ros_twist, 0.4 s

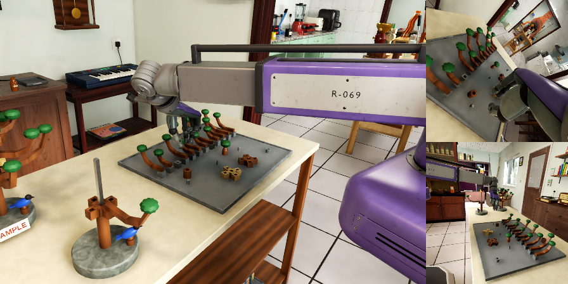R 627 188 148, -16 -8 -98, 36 -93 2, 20, tips 15 31 122, 24 65 123, 7 65 122, -8 32 78, -19 32 70. Base. Camera -75 624 531, 72 -55 -42, -59 -81 5

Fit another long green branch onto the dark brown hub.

twist: {linear: {x: 0.160, y: -0.183, z: -0.049}, angular: {x: -0.04, y: 0.17, z: -0.04}}
gripper: {position: 0.019}
thumb: {thumb_x: 0.000, thumb_y: 0.000, thumb_z: 0.000}
index: {index_x: 0.000, index_y: 0.000, index_z: 0.000}
middle: {middle_x: 0.000, middle_y: 0.000, middle_z: 0.000}
ring: {ring_x: 0.000, ring_y: 0.000, ring_z: 0.000}
little: {little_x: 0.000, little_y: 0.000, little_z: 0.000}
cmd_vel: {linear: {x: 0.000, y: 0.000}, angular: {z: 0.000}}
